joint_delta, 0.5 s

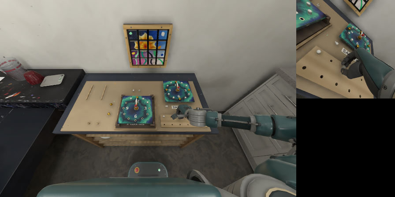R joints 73 69 -115 125 16 -53 89, 426 -215 837, 0 1 -100, 100 1 0, 10, tips 15 34 125, 24 59 126, 7 59 126, -10 40 66, -21 39 59. Torso joints 742. Base. Head 0 54. Camera 126 -5 1454, 59 0 -81, 0 -100 0

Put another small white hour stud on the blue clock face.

R500500499500501500499490t502519493i498490497m499492496r500500497l500500497 B500500500
